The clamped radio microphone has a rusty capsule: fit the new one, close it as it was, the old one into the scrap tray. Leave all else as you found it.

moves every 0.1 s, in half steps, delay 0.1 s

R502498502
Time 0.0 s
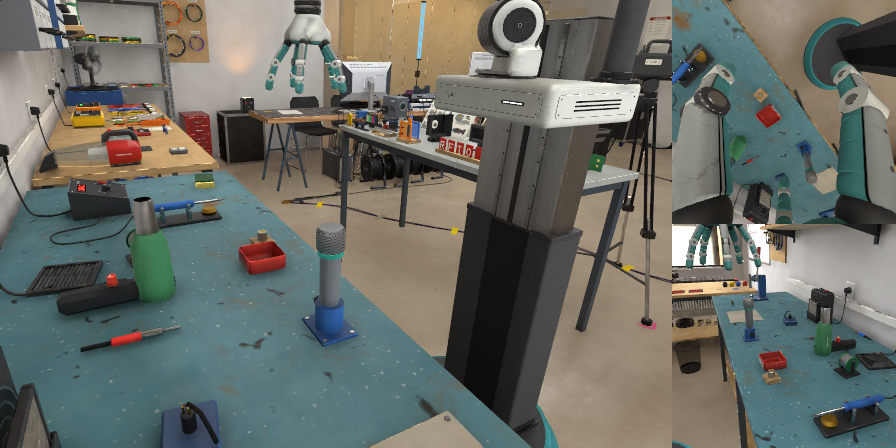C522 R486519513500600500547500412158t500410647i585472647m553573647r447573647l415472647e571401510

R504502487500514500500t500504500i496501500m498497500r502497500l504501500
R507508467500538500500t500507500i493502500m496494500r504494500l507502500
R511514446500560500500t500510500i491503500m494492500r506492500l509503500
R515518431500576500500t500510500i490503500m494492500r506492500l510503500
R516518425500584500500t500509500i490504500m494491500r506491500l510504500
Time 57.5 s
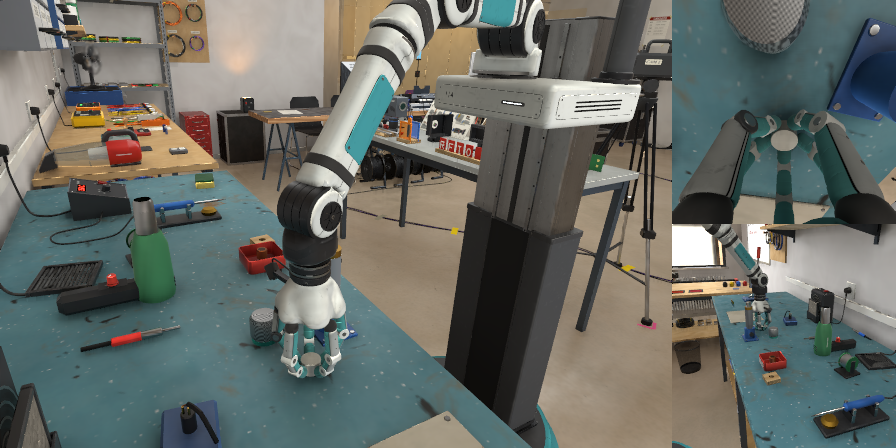C522 R496612384500600500598500480028t500481647i519494647m513519646r487519647l479493646e542477441

R503412508r508488493
R504400512m493490494
R504400516
R505400522
R506402529
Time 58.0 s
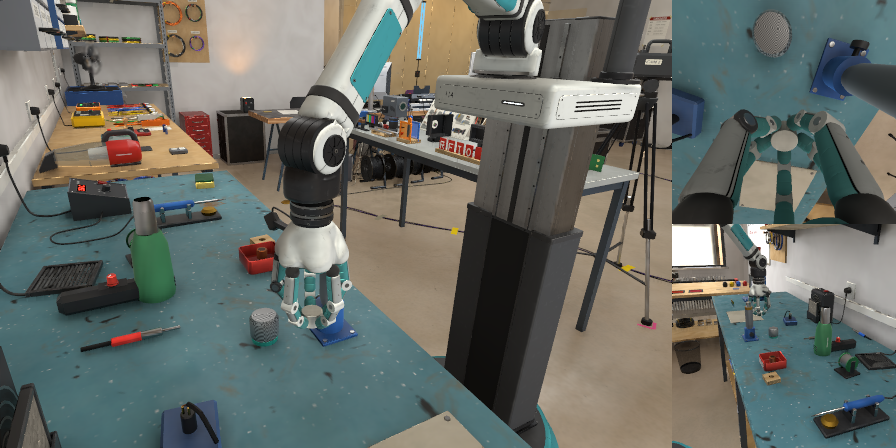C522 R496589386499600499598501480027t500481646i519494647m513518646r487519647l480493646e545457444

R510404539
R513410549
R517426560
R518444570
R519472574
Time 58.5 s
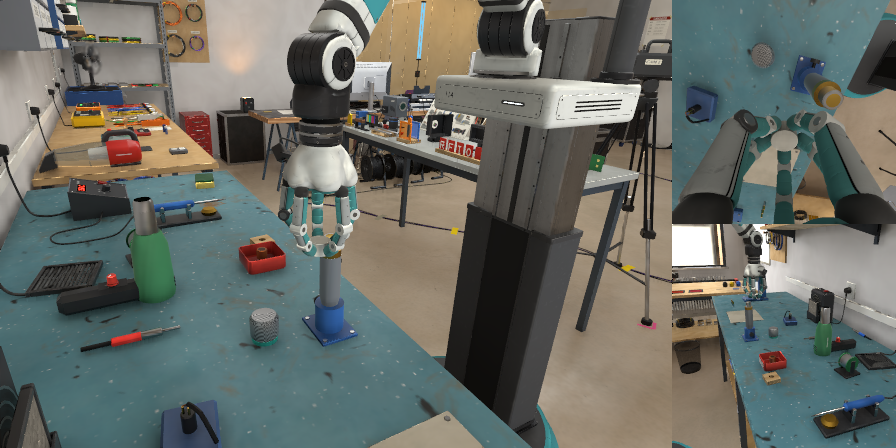C522 R499565397499600499598501480027t500481646i519494647m513518646r487519647l480493646e550435455

R518496570t500509496i488505493
R511516553
R506524531
R504518516
hold
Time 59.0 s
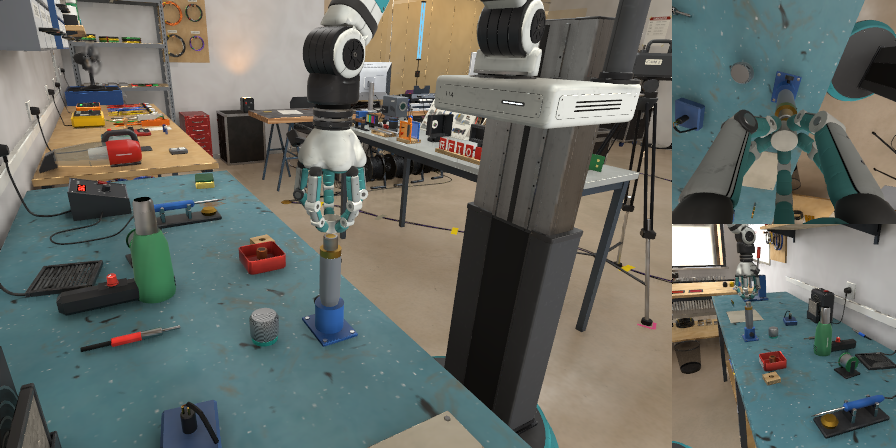C522 R503565412500600500598500480027t500481647i519494647m513518646r487519647l480493646e551427461

hold
hold
R501500504
R501502504
R501504504
R500506502
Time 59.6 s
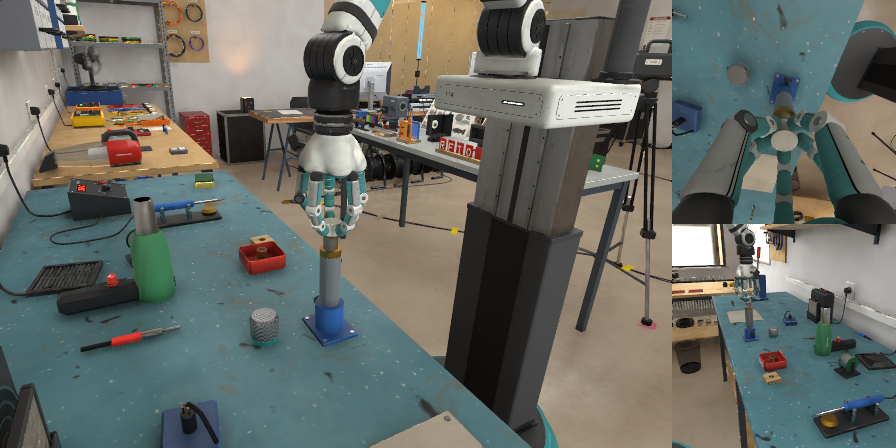C522 R503566412500600500598500480027t500481647i519494647m513518646r487519647l480493646e551428461

R500508502
R500508502
R501512504
R501514504
R501514504
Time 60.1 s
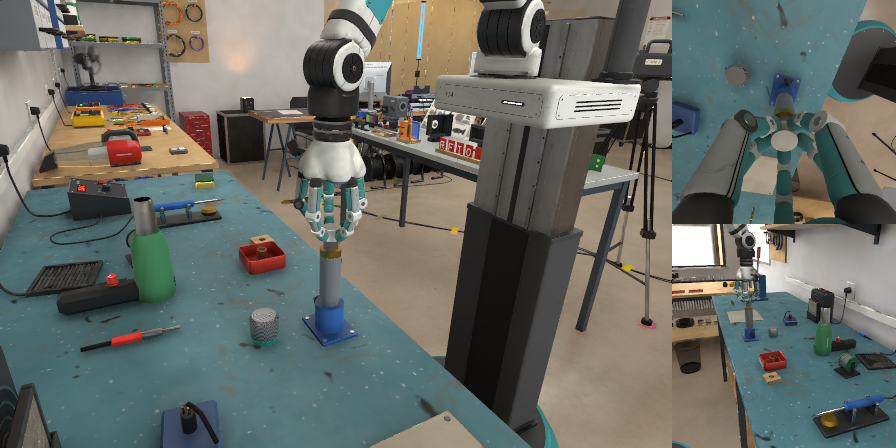C522 R503569412500600500598500480027t500481647i519494647m513518646r487519647l480493646e550429460

R500512502
R500510502
R502508502
R503504504i488506494r507488494l511505495
hold
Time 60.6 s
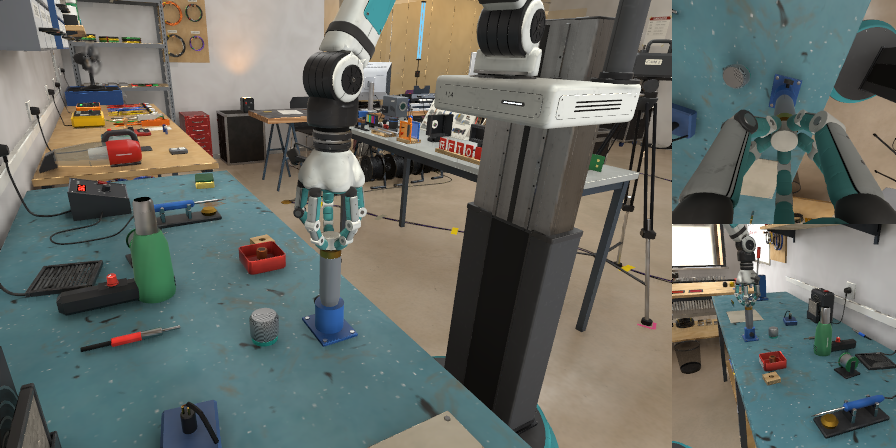C522 R502572412500600500598500480027t500481647i519494647m513518646r487518647l480493646e549431459

hold
R503500504t500504498i494503497m496495497r504494497l505503497
R503498504t500499500i500499500m500499500r501500500l500500499
Rm501500500r500501500l499500500
Ri501500500m501500500
Rt500499500m500501500r499501500
Ri501500500m500501500l499500500
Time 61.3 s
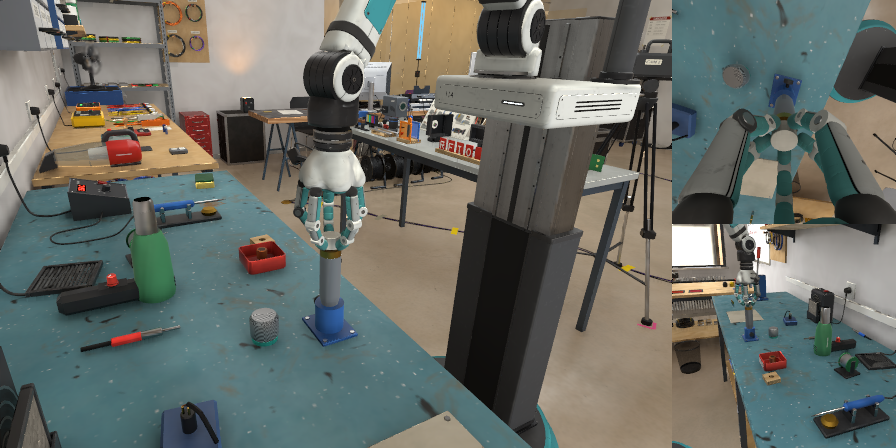C522 R503572412500600500598500480030t500479647i520493647m514519647r486520647l478493647e549431459

Rt500495499i505499499m503504499r497504499l495498499
R500494502t500491500i510497499m505507500r495506500l490497500
R500478502t500488500i511496500m507509500r494508500l489496500
R498462502t500488500i512496500m507510501r493509500l488496501
R490456499500494500500t500489500i511496500m507510500r493509500l489497500
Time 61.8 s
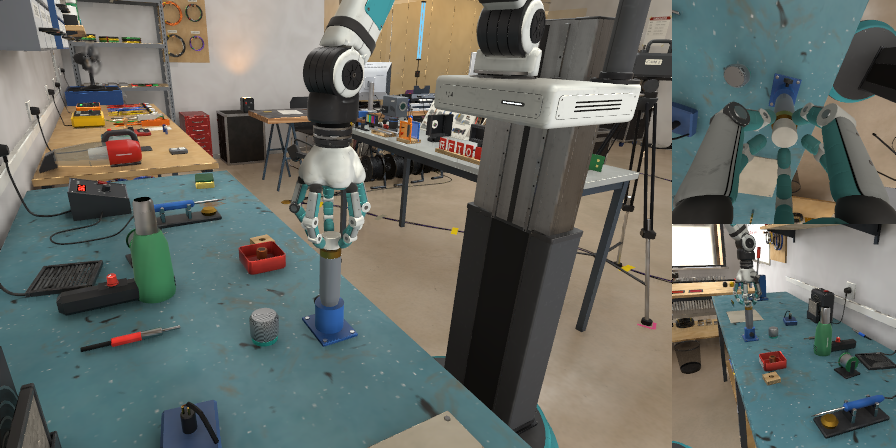C522 R503570412500600500598500480049t500469647i530490647m519527646r481526647l469490646e549430460

R477458495500488500500t500492500i508497500
R452460487500482500500m503504500r497503500l497499500
R431466481500476500500m501500500r499501500
R424488478500474500500m500499500
R428516480500476500500i501500500
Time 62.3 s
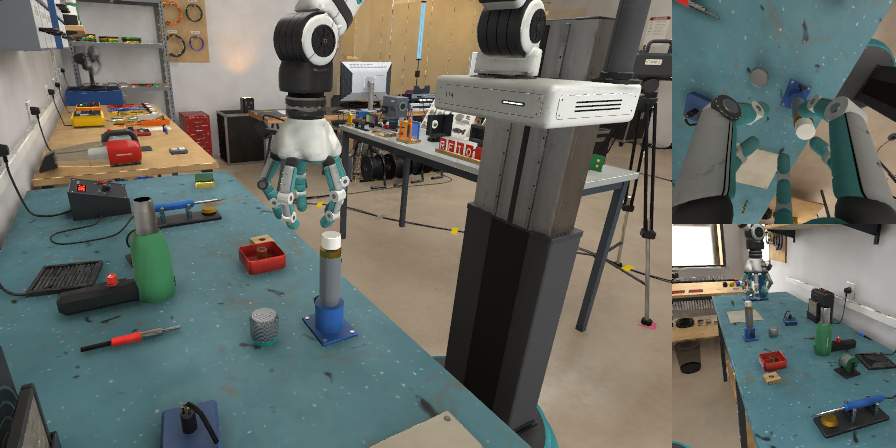C522 R490560408500600500600500495068t500459647i539487647m525534646r475533647l461487647e548430462

R439550482500474500500
R452576487500472500500
R464594491498470500500
R475600495498470502500
R488602500498470502500
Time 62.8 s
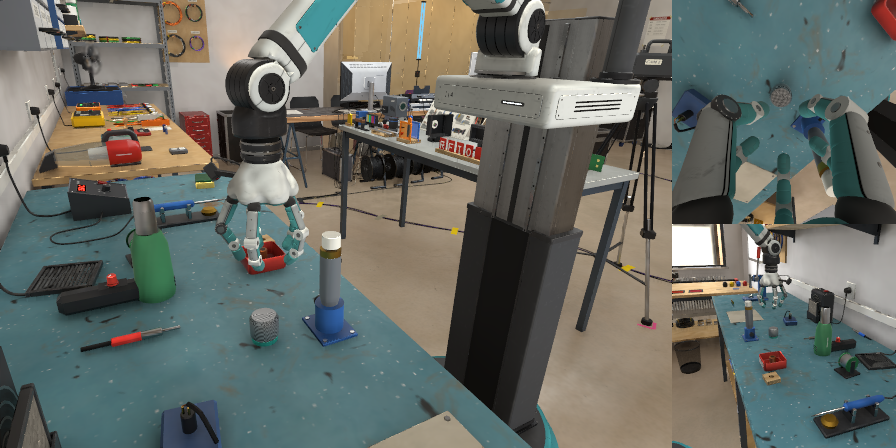C522 R476578404501600500598499521067t500459647i539487647m525534646r475533647l461487647e537449456

R494596499498472502500
R498578500498478502500
R500554502498484502500
R503526504
R503506504500498500500
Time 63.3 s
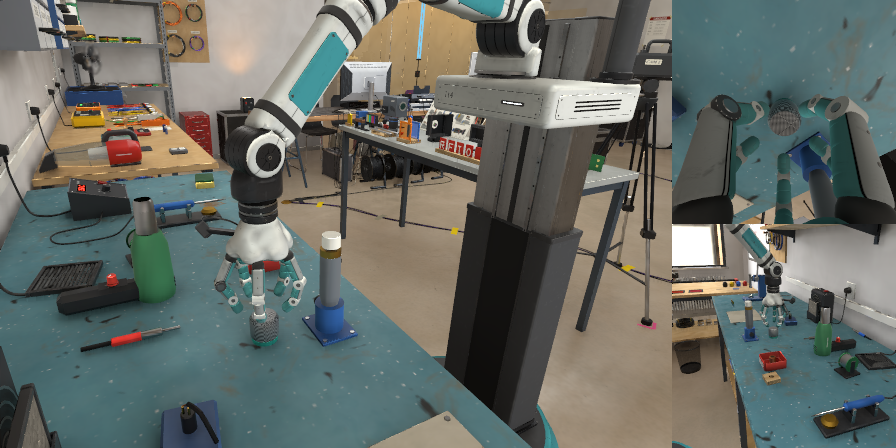C522 R475599403500600500591500541067t500459647i539487647m525534646r475534647l461487647e532467452

hold
hold
R500514502t500502500i498501500m499499500r502498500l502501500
R498528502t500505500i495502500m497496500r504496500l505502500
R499534504t500505500
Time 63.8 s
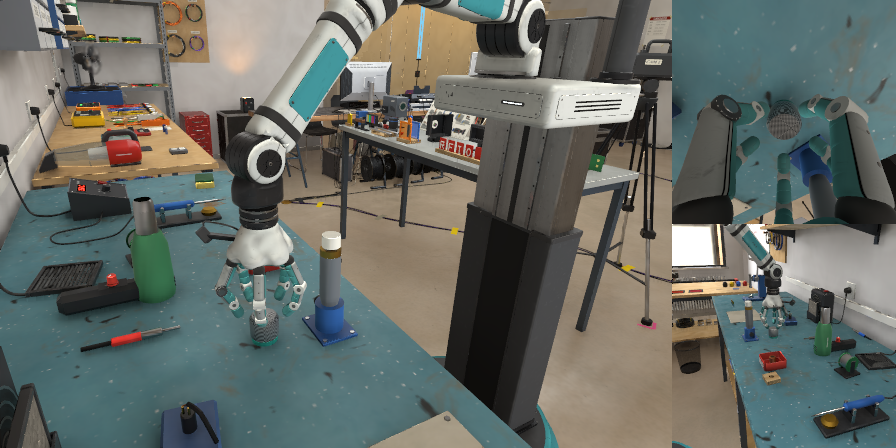C522 R475602403500600500591500541066t500460647i539487647m524533646r476533647l462488647e532469452

R501530504t500505500i495501500m497496500r503496500l505501500
R503522504t500505500i495501500m497496500r503495500l505501500
R502512502t500505500i495501500m497496500r503495500l505501500
R500504502t500505500i495502500m497496500r503495500l505502500
Rt500505500i495502500m497496500r503495500l505502500
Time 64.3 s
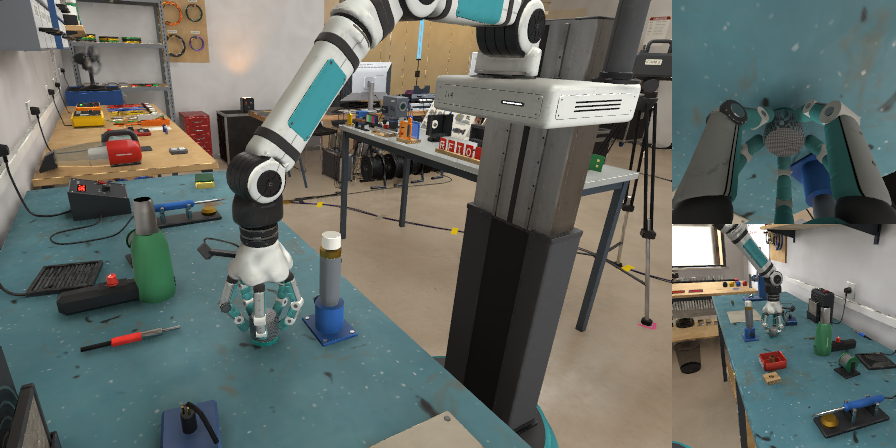C522 R475608403500600500591500541050t500468647i531490647m520527646r481526647l469490647e531475452

Rt500505500i495502500m497496500r502498500l505502500
Rt500502499i498501499m498498499r502497499l503501499
Rt500506497i492503496m495493496r506492495l508503496
Rt500510495i487504494m492488494r509487493l514504493
R502496502t500511495i485505493m491487493r510486492l516505493
R502476502l515505493
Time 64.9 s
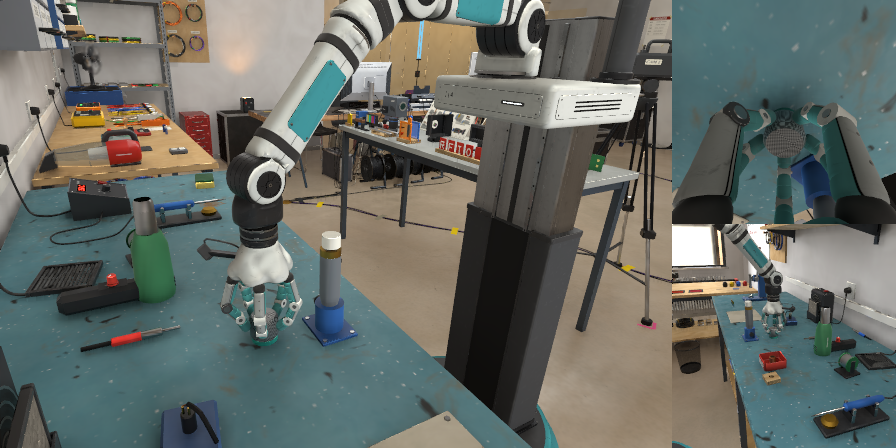C522 R475608403500600500591500541044t500471646i529490646m519525646r483524646l472491646e531475452

R503450504498498500500
R503422504498496500500l514504494
R507402505500496500500r509487494
R513390506502494500500
R517390508502494500500
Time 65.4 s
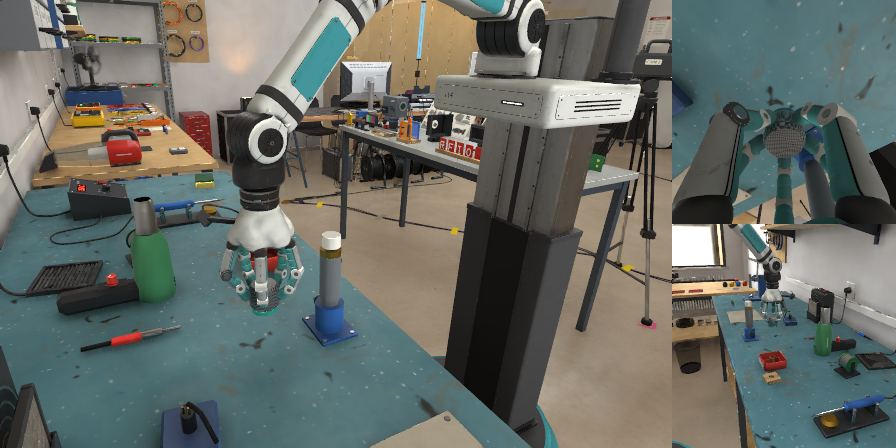C522 R476590404500600500590500543044t500471646i528490646m518525646r483524646l472491646e533462453

R526392511500496500500
R536396513500496498500
R551404517500494498500
R564418523
R579444527502496500500
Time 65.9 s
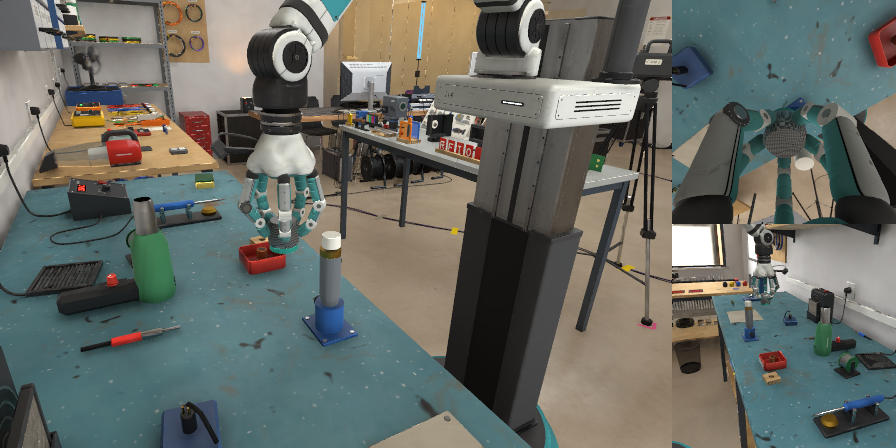C522 R486563407500600499588501548044t500471646i528490646m518525646r483524646l472491646e543438459

R583472527502494500500
R568498523
R545512518500498498500
R524510511
hold
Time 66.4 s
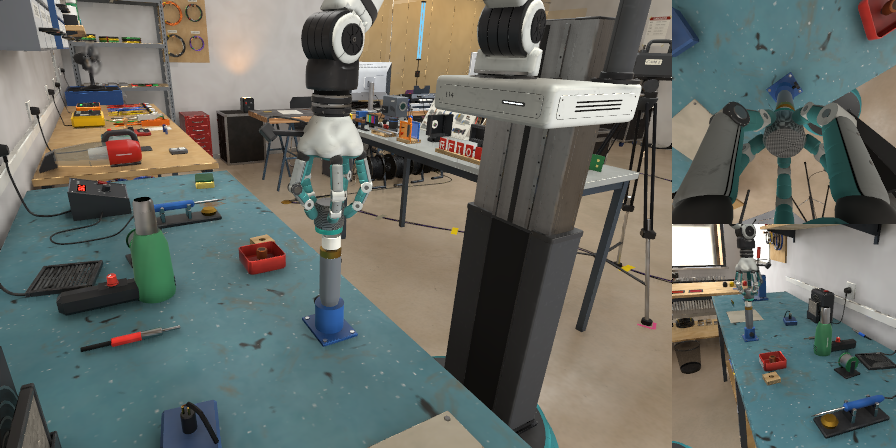C522 R502560412500600500586500551044t500471646i528490646m518525646r483524646l472491646e553425463

hold
Ri486506493l515503493
R501500504
R500510502
R500520502
R500526502
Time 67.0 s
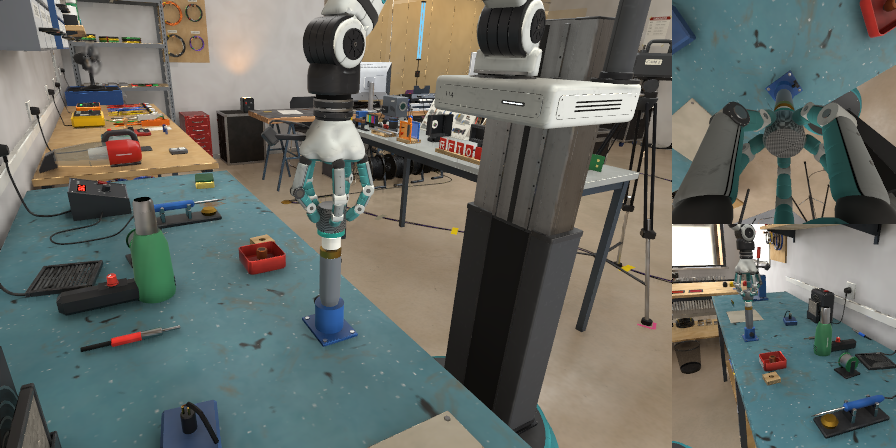C522 R503562412500600500586500551044t500471646i528491646m518525646r483524646l472491646e553425463

R501524504
R501518504500502500500
R501512504500504500500
R500508502498510500500
R500506502498516500500
